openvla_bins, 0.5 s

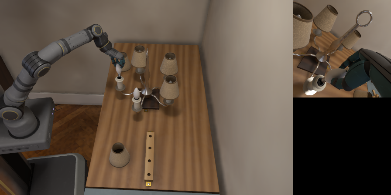R -145 -165 1336, 0 65 76, 93 29 -24, 14, tips 14 20 104, 13 55 105, 6 37 53. Base. Camera 1165, 1 -65 -76

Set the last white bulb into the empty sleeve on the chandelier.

127 133 131 132 125 131 1 128 128 128 128 128 128 128 128 128 128 128 128
